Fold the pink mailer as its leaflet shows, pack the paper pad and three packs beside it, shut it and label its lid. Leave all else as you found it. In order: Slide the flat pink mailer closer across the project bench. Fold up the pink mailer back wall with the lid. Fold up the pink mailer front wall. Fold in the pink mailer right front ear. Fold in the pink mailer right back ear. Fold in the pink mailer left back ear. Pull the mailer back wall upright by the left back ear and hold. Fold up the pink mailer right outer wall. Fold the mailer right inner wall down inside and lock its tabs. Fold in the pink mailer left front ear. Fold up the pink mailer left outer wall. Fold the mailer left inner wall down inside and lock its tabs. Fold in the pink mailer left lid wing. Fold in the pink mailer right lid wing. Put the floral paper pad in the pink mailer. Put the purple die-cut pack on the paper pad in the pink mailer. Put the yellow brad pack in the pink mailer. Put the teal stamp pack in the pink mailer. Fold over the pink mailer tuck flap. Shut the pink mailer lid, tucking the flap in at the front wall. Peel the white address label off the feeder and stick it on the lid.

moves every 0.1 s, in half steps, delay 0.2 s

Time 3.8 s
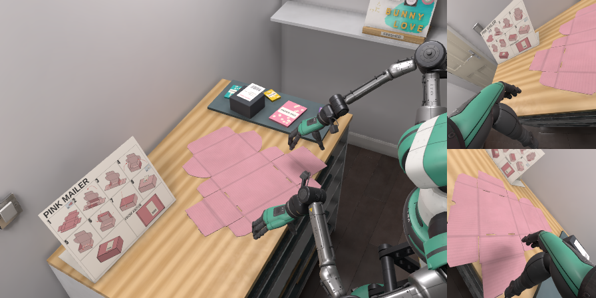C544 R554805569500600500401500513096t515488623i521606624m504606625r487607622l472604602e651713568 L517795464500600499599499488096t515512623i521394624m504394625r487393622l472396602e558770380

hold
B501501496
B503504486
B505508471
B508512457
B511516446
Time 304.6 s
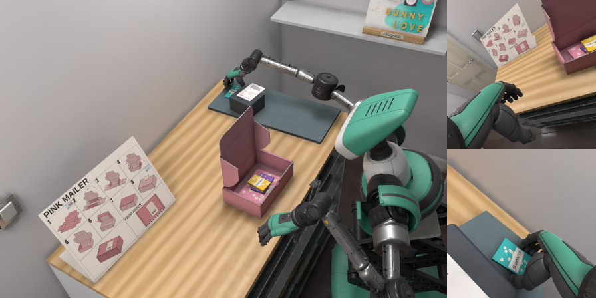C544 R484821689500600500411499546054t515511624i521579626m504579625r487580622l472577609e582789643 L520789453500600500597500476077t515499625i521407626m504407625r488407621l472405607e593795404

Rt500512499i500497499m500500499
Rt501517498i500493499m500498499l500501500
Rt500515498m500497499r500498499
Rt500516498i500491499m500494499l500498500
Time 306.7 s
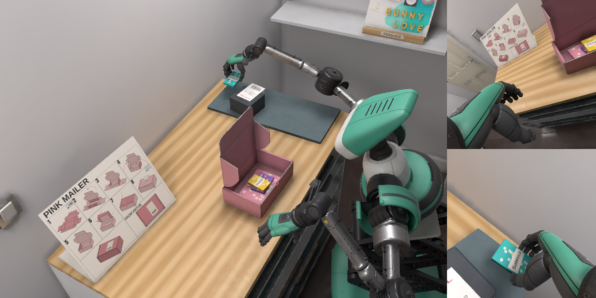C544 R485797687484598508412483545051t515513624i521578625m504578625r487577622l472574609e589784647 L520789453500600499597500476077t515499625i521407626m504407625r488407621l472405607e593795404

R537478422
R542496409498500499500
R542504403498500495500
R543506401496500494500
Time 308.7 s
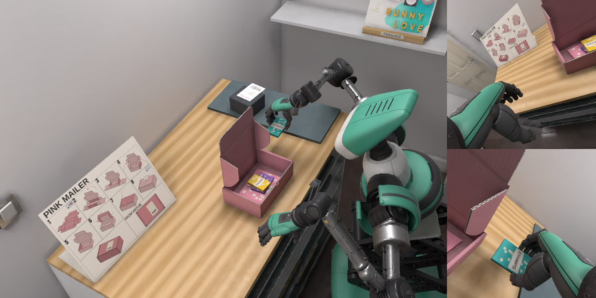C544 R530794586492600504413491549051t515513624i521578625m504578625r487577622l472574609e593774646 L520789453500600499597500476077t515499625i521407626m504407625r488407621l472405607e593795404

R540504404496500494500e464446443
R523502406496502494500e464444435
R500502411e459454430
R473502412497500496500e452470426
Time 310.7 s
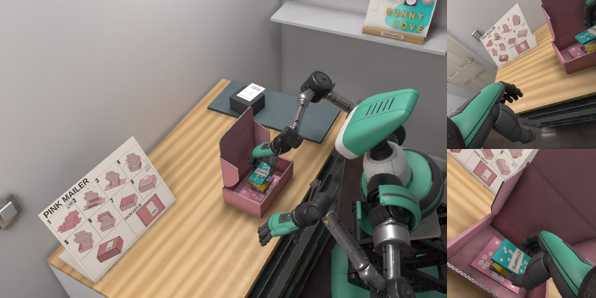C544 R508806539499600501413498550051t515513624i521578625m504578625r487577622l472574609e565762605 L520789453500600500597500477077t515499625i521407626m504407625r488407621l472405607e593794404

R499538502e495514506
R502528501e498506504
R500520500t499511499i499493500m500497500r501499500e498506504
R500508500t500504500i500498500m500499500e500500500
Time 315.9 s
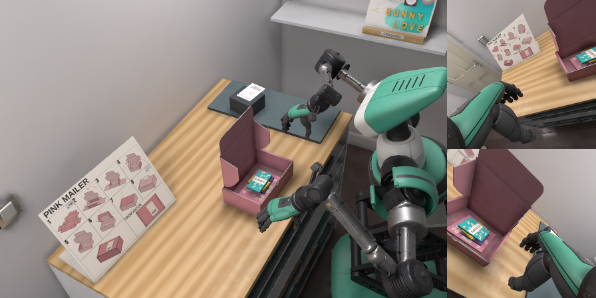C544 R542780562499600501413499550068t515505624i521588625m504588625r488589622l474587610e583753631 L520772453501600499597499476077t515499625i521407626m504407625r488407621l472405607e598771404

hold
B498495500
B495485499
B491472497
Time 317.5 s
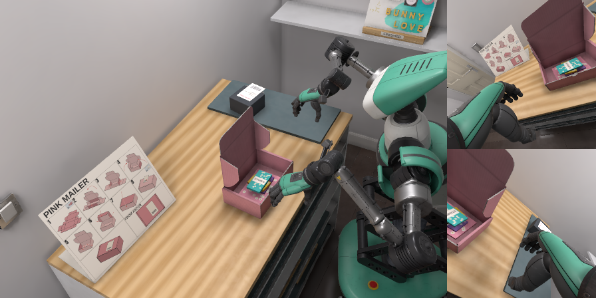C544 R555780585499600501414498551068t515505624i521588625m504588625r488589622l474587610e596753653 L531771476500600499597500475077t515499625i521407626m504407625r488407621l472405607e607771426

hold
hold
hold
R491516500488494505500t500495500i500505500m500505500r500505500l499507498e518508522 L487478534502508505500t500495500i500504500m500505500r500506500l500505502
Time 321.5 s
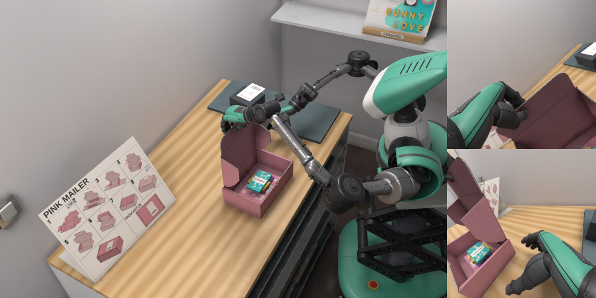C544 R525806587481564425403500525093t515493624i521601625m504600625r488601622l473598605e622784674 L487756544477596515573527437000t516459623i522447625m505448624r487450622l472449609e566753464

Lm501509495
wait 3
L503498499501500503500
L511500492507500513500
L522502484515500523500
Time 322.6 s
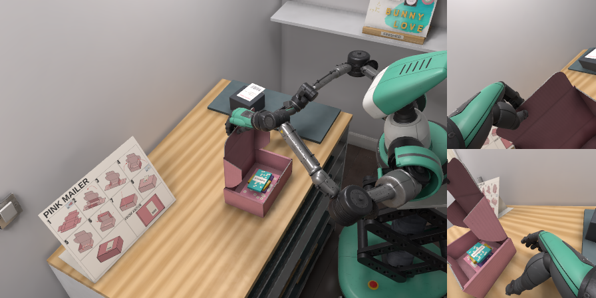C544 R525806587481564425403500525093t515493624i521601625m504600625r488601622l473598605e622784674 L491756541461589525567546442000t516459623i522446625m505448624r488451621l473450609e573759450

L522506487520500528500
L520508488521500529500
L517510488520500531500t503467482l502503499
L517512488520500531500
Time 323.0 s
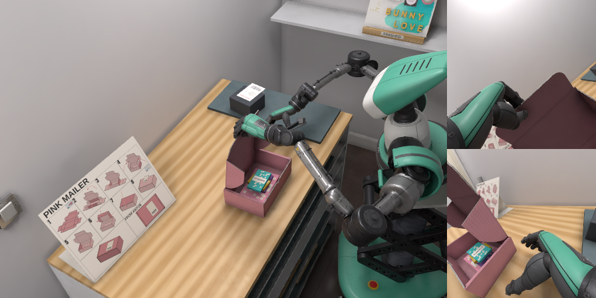C544 R525806587481564425403500525093t515493624i521601625m504600625r488601622l473598605e622784674 L495757538443574537555567450000t516459623i520446625m505448624r488451621l472449609e581767440

L516512490521500529500
L513512491521500529500
L510514494521500529500
L506516496520500531500e512554495
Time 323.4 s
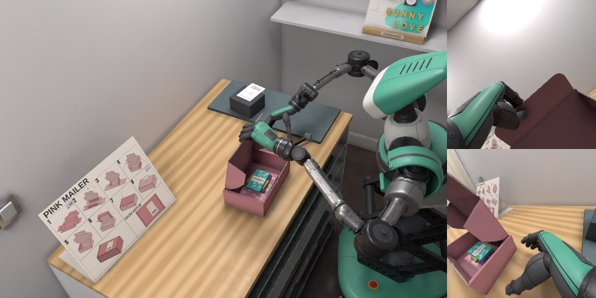C544 R525806587481564425403500525093t515493624i521601625m504600625r488601622l473598605e622784674 L499759536429554546538584460000t516459623i520446625m505448624r488451621l473449610e587776435

L504518497520500531500
L501520498521500529500
R500502500 L495528502523500530500
L486536506523500530500e490596533
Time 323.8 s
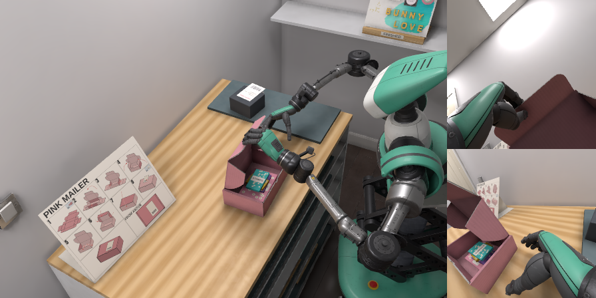C544 R525806587481564426403500525093t515493624i521601625m504600625r488601622l473598605e622784674 L500761536420531552518594472000t515459623i520446625m505448624r488451621l473449610e589788435

L478546509520500523500
L473550513516500517500
L472552515512500513500
L475550514509500509500
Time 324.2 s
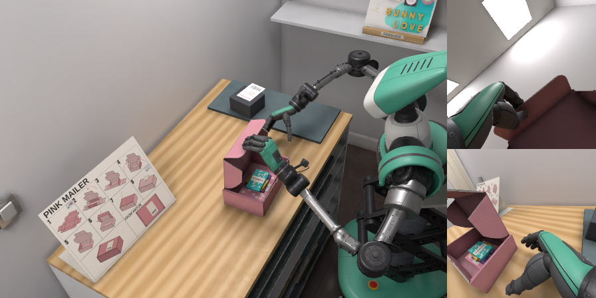C544 R526806587481564426403500525093t515493624i521601625m504600625r488601622l473598605e622784674 L498768537416507555499599485000t515459623i520446625m505448624r488450621l473451609e587805442

L483534512m500508496l499500500
Lt503473487i500516493m500506497r501504498
L500502500498500495500t501490497i500505498m500503499r500501499l500499500
L506492496496500491500t501500500i500499500m501500500r500499500
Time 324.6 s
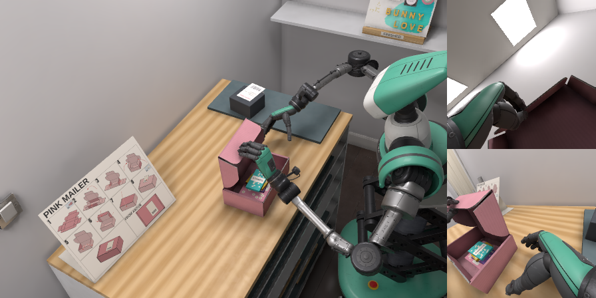C544 R525806587481564426403500525093t515493624i521601625m504600625r488601622l473598605e622784674 L495774539416499555492599490000t515460624i520447625m504448624r488451621l474452609e586810446

L510486494496500489500t500501500i500499500m500499500r500499500l501499500
L511482492496500489500t500501499i500498500m500498500r500498500l500498500
L511476492493500487500t500502500i500498500m500498500r500498500l500497500
L510472494488500483500t500505500i500495500m500494500r500492501l499493500
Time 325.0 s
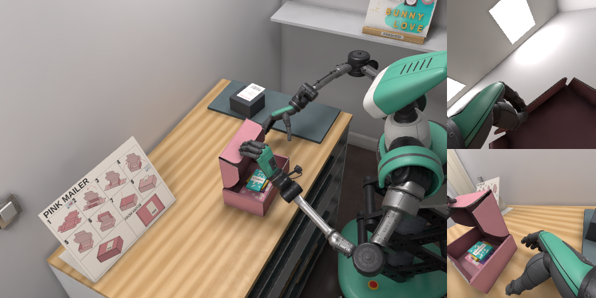C544 R525806587481564425403500525093t515493624i521601625m504600625r488601622l473598605e622784674 L497772538416505555497599487002t515462624i520444626m505446625r488449621l474451609e588807442

L509470496488500480500t500511500i500488499m500488500r500486500l499486501
L511468496486500479500t500502500i501495499m500494500r500493500l499493500
L516464490483500476500t500505500i501493499m500495500r500493500l500492500
L523458485484500474500t500508500i501493500m499493500r500491500l500490500
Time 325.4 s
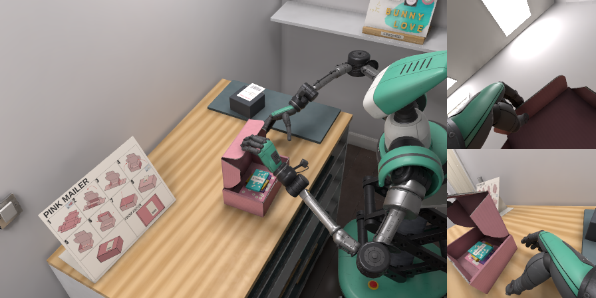C544 R525806587481564425403500525093t515493624i521601625m504600625r488601622l473598605e622784674 L499767537418520554510597479018t515469624i520435625m505437625r487438622l473440609e588796437

L525458481484500474500t500515501i500489501m499487501r500486500l500487501
L524460483484500474500i500492501l500487500
L521460486486500475500t500507500l500491500
L512462495486500475500
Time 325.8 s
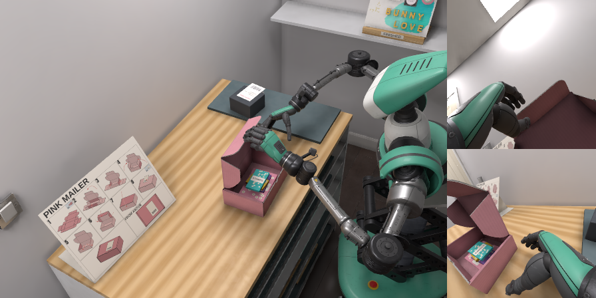C544 R525806587481564425403500525093t515493624i521601625m504600625r488601622l473598605e622784674 L503759533424541550527591467039t515480625i521425625m504426625r487426622l473427610e593779432

L505464503482500473500
L499466511480500472500
L497466514480500469500e460456527
L495468515480500468500
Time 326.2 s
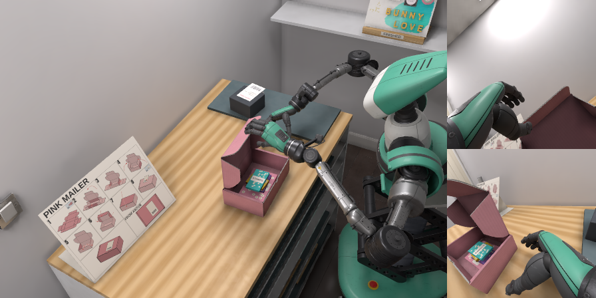C544 R525806587481564426403500525093t515493624i521601625m504600625r488601622l473598605e622784674 L506752532433561543544579457046t515484624i521423626m504423626r487422622l473421609e589771434

L495468515480500469500
L492474516480502469500
L488478519480500469500
L479490523480500469500
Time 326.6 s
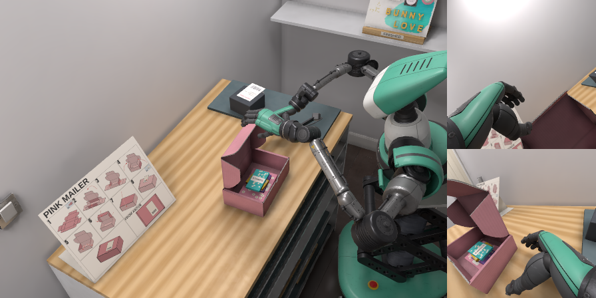C544 R525806587481564426403500525093t515493624i521601625m504600625r488601622l473598605e622784674 L505746535450580532560559446046t515484624i521423626m504423626r487422622l473421609e580761443

L469506531480500469500
L460520536480500469500
L454528537480498469500
L452530536480498469500
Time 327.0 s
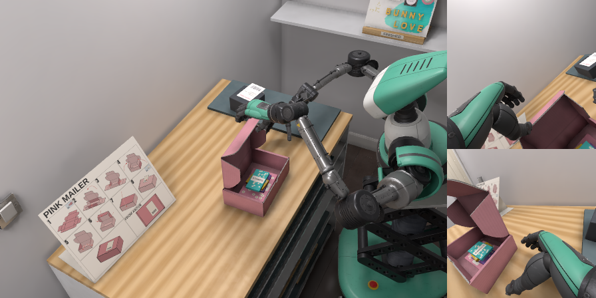C544 R525806587481564426403500525093t515493624i521601625m504600625r488601622l473598605e622784674 L500746540471594519571534438046t515484624i521423626m504423626r487422622l473421609e569753458

L455528536481500470500
L469518525487500482500
hold
L499500497500498500500
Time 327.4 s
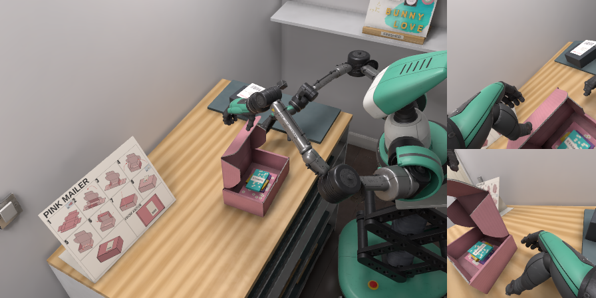C544 R525806587481564426403500525093t515493624i521601625m504600625r488601622l473598605e622784674 L492753548494600505576508435046t515484624i521423626m504423626r487422622l473421609e562749477

hold
R498500499
R477510493500496500500
R451524482500490500500
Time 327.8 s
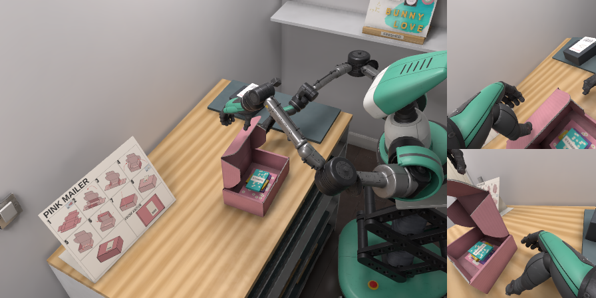C544 R525806587481564426403500525093t515493624i521601625m504600625r488601622l473598605e622784674 L491753548494600504576507436046t515484624i521423626m504423626r487422622l473421609e562749477

R435530474500486500500e438510471
R434530471502488501500 L498500499
R446524468502492501500 L497514501497490496500e504492502
R464522464500496500500 L496530504494476490500
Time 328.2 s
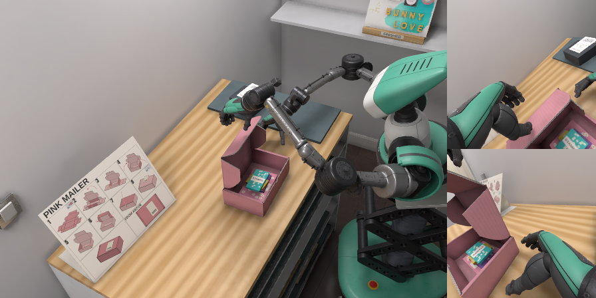C544 R515811583487564424401500517093t515493624i521601625m504600625r488601622l473598605e610786669 L491754548494600504576507436046t515484624i521423626m504423626r487422622l473421609e562749477

R477518461 L507536499496478491500
R486514461 L522536491498488495500
R497508467 L532534480499494497500
R506502474 L538532479
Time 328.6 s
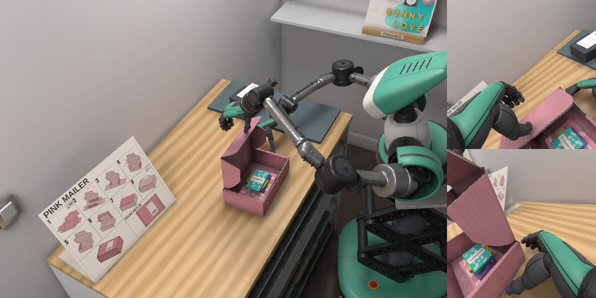C544 R508816575490564424401500514093t515493624i521601625m504600625r488601622l473598605e602789663 L492760548499600500584501446046t515484624i521423626m504423626r487422622l473421609e563749475

R507498486 L537536480501500503500
L533540483502502505500
L530542484504502506500
Rt502499500 L529542483505500507500
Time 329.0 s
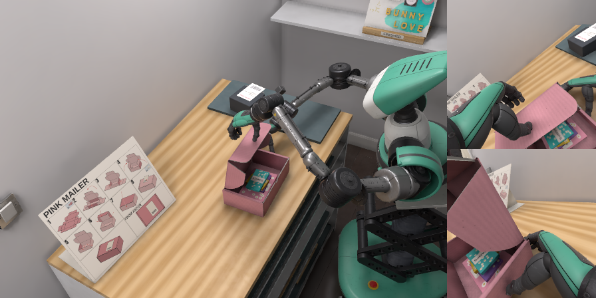C544 R508817570489564424401500514093t514493624i521601625m504600625r488601622l473598605e601790662 L500767544498600501585502447046t515483624i521423626m504423626r487422622l473421609e565753464

L525540486507500513500
L522540488509500518500
L518540491512500522500e532526449
L515540492512500522500
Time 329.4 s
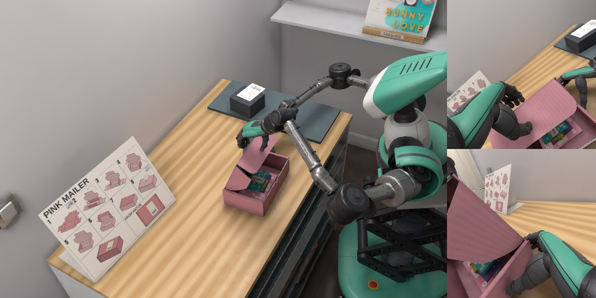C544 R508817570489564424401500514094t514492624i521601625m504600625r488601622l473598605e601790662 L505776541490599505584511447046t515484624i521423626m504423626r487422622l473421609e570760453

Rt502501500 L510528494508500515500
hold
Rt503501501 L497506501t501499501
hold
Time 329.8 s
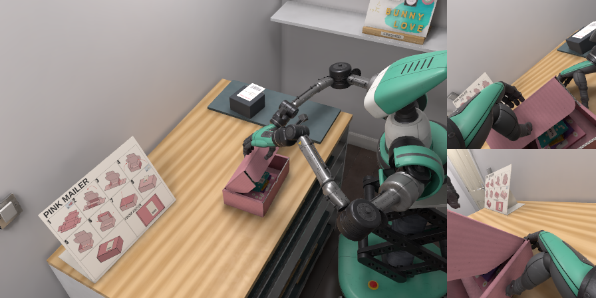C544 R508816570489564424401500514093t514493624i521601625m504600625r488601622l473599605e601790662 L508782539477597511582526449047t515485624i521423626m504423626r487422622l473421609e575763447

hold
hold
L505516494507500513500t501498500
R498500499500500500500 L514530489512498524500t501497500
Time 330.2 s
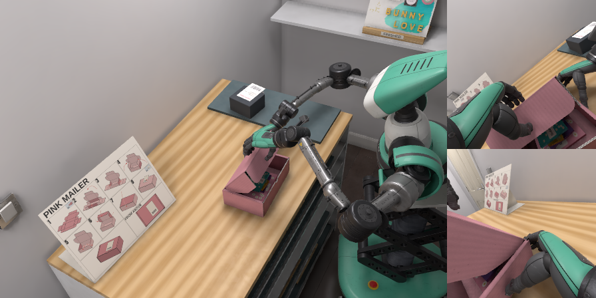C544 R508816570489564424401500514094t515492624i521601625m504600625r488601622l472599605e601790662 L508782539477597511582525449047t515485625i521423626m504423626r487422622l473421609e575763447

L521534486514498530500
R501500498t501501500 L522534488514498530500
L518536491514498530500
L515538492515500528500t500498499i501501499
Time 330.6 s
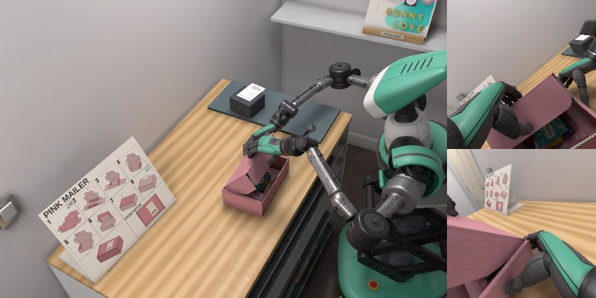C544 R508816570489564424401500514093t516493625i521601625m504600625r488601622l472599605e601790662 L511787537461590519577543452047t516484625i521422626m504423626r487422622l473421609e583770438

Rt501500500 L515542492512502522500
L514542494508500515500
L512538495504500509500i500501500
L509532496500500500500t501500500i500498500m501497499r500497500l500497500
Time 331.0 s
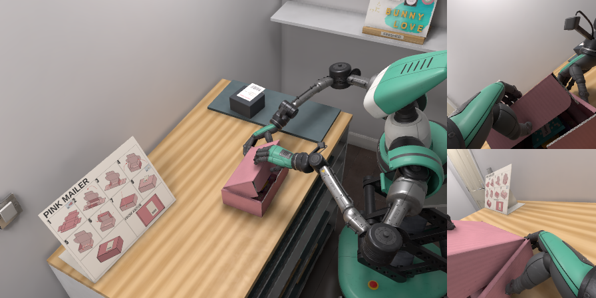C544 R508817570489564424401500514093t515493624i521601625m504600625r488601622l472599605e601790662 L515795536446580527567560457047t515484624i521422625m504422626r487422622l473421609e591776433

L502518492493500487500t501500500
Rt501499500 L496506489488500476500
Rt500499500 L493500487486500470500i499501501m500499500
L496500487484500470500t500503500i499499500m500497500r500496500l500496500
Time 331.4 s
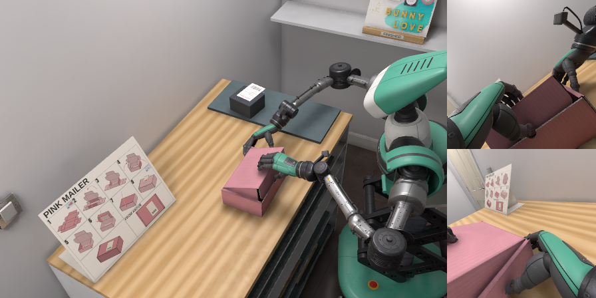C544 R508817570489564424401500514093t516493624i521601625m504600625r488601622l472599605e601790662 L517800534451584524571555455054t515486624i522418625m505418625r487420622l473418609e592776432

L500500487486500470500t500509500i499493500m499491500r500491500l500492499
L504500488487500473500i500493500e484480510
L510502489488500476500i500495500m499495500r500496500l500497500
L513504491488500478500
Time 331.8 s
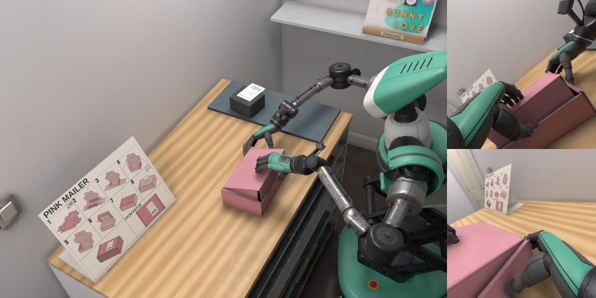C544 R508817570489564424401500514094t516492624i521601625m504600625r488601622l472599605e601790662 L518800531468593516580536451065t515491624i521412625m504412625r487413622l473412609e588772434

L513504491490498479500i499502500m500502500l500499500
L515506492491500482500t500501500i499502501m500503501r500499500
L513510493495500488500i500502501m501503501
L510516494i500502501m501504501
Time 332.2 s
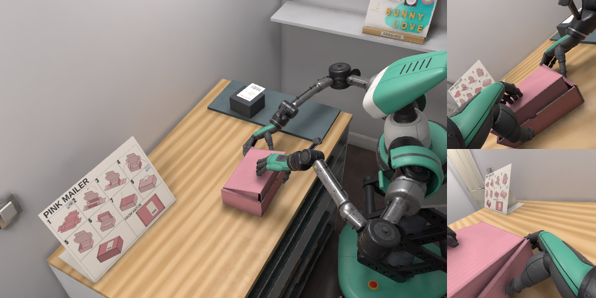C544 R508817570489564424401500514094t515492624i521601625m504600625r488601622l472599605e601790662 L521801529483598508584519449072t515495624i521408625m503407625r487411622l473409609e586770436

L509524496501500503500i500502500
L509528496504500509500m500504500
L508530497505500512500m500504500
L506526496505500512500
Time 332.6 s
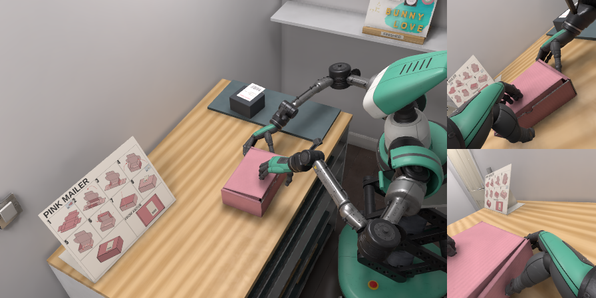C544 R508817570489564424401500514094t515492624i521601625m504600625r488601622l472600605e601790662 L523806528483598508584519449071t515495624i520411626m504409626r487410622l473409609e588772434

L505516498i501500500m500503500
R498498504 L503508499
R491496518500498500500 L497492501m500505500
R491488536500496500500 L498474499
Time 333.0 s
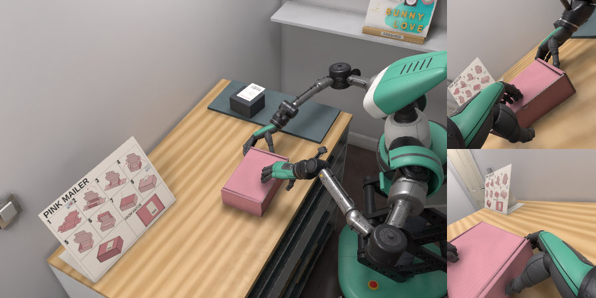C544 R508817570489564424401500514094t515492624i521601625m504600625r488601622l472600605e601790662 L524808527477597511583525450071t515495624i521411626m504409625r487410622l473409609e591774432

R511470553e531476527 L501458494m500502500
R535452567e553468540 L505454485m500498500
R549444572 L510452476
R545446565 L512454477m500498500
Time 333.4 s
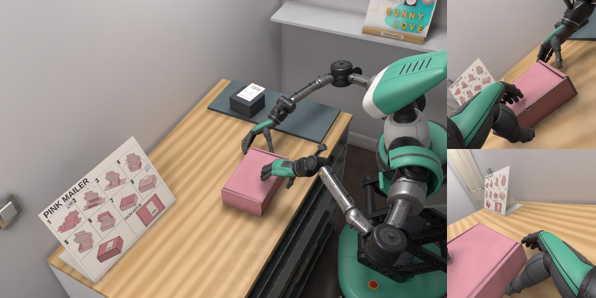C544 R510811581490564424401500512094t515492624i521601625m504600625r488601622l472600605e608786667 L524802526478597511583524450069t515495624i521411626m504413625r487410622l473409609e592772432

R527468540 L507472486
R509490513
hold
hold
